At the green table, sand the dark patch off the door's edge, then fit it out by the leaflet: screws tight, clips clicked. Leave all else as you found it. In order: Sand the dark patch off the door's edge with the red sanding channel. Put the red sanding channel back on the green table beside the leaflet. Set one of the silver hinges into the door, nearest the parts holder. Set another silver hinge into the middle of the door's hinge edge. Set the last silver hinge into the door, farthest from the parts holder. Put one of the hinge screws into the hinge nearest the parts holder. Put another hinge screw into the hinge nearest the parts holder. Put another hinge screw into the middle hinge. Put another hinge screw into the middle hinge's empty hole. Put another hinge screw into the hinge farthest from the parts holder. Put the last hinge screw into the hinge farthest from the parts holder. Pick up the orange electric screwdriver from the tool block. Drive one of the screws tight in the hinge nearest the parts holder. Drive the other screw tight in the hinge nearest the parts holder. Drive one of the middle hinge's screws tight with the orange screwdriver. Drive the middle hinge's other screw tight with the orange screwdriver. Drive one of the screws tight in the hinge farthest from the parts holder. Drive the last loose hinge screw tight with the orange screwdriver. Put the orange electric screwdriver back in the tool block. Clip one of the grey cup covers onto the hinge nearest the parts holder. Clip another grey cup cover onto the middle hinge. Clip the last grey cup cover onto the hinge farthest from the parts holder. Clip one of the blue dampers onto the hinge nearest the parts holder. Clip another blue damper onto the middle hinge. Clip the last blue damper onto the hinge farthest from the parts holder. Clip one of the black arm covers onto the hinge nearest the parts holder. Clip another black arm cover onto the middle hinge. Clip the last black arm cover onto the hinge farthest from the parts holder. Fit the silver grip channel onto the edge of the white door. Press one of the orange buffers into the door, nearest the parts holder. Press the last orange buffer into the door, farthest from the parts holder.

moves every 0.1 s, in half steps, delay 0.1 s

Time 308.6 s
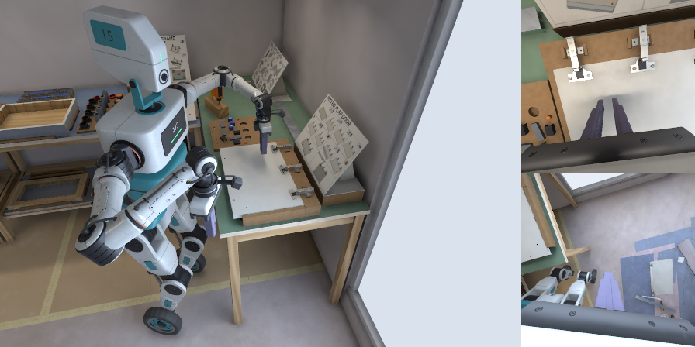C540 R467692406500600500481500402000e410658371 L503738578501600500522500402021e451667633

L432502582
L432502582
L432502580
L432504580
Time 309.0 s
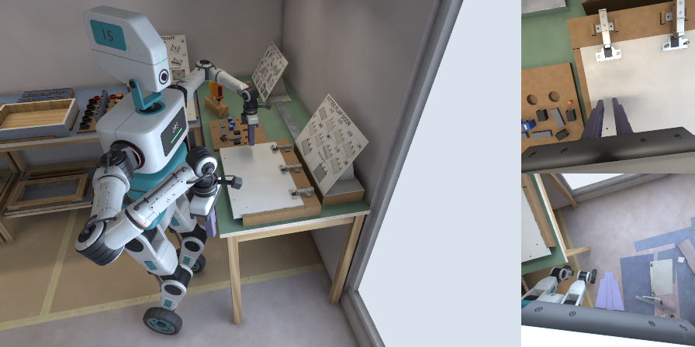C540 R467692406500600500481500402000e410658371 L488739596501600500522500402021e428663641

L432506580
L434504579e398484501
L434504579e399488493
L432506580e400488486
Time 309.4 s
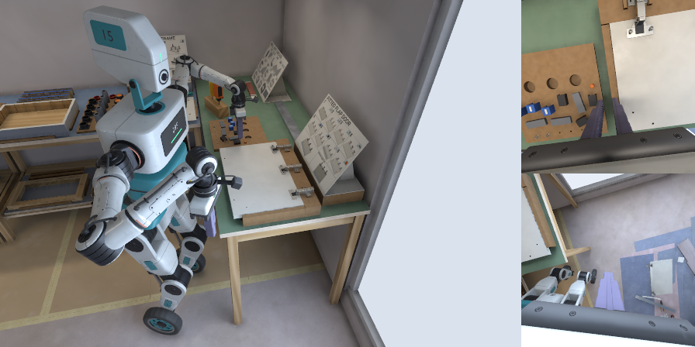C540 R467693406500600500481500402000e410658371 L473740614500600500522500402021e404659641

L432508582
L434508581
L432510580
L432508580e433494471
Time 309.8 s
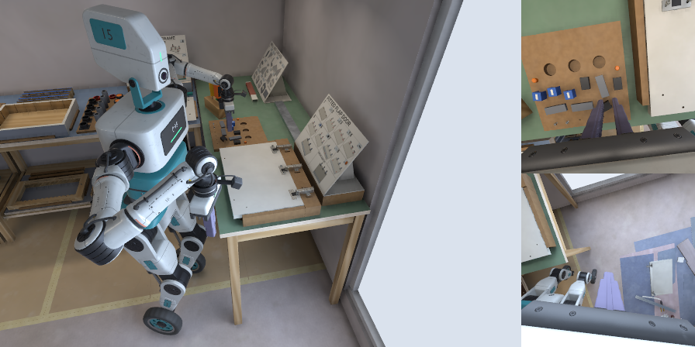C540 R467693406500600500481500402000e410658371 L458742632500600500522500402021e385656636

L432508580e439498470
L432508580e451496473
L434508579e463498478
L441514571e472504483
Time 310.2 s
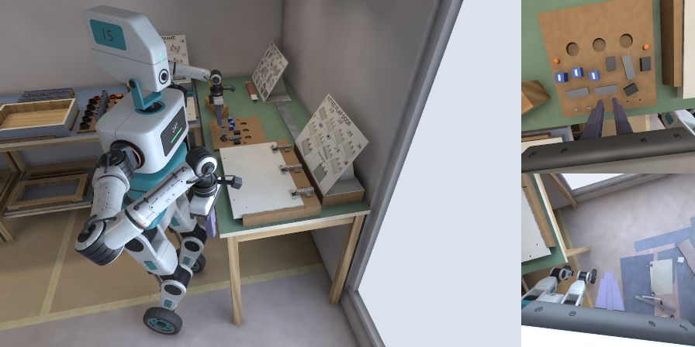C540 R467692406500600500481500402000e410658371 L441744652500600500522500402021e373655630

L452520557
L470526537
L488528515
L498518504
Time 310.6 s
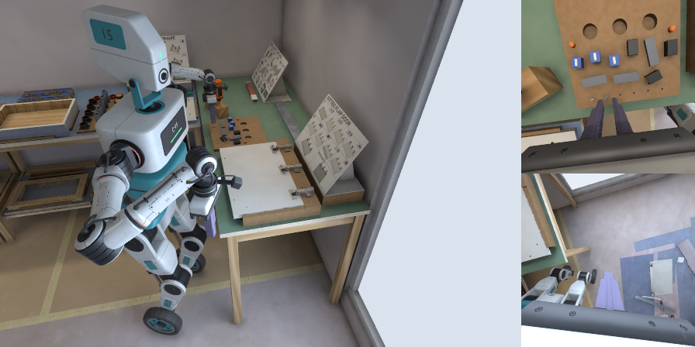C540 R467692406500600500481500402000e410658371 L435749658500600500522500402021e371657629

hold
L500500500500500500500
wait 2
L498512500
L496524502
